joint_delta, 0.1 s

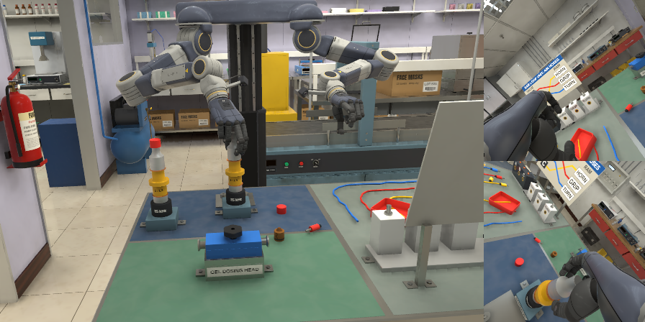R joints 46 64 -82 98 49 -68 26, 534 -134 196, -1 -1 -100, 92 39 -1, 44, tips 15 17 124, 24 76 125, 7 76 125, -10 40 62, -22 40 55. L joints 72 68 -118 122 -14 -57 88, 500 208 214, 52 0 -85, -85 0 -52, 34, tips 16 -13 109, 15 -81 110, 6 -44 74, -9 -40 66, -21 -39 59. Torso joints 706. Base. Camera 1572 -254 488, -94 13 -30, 14 99 -3

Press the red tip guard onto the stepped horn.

R515520516428712556166501t500500500i500500500m500500500r500500503l501500502 L500500500499500500500501t500500500i500500500m500500500r500501500l500500499 B500500500
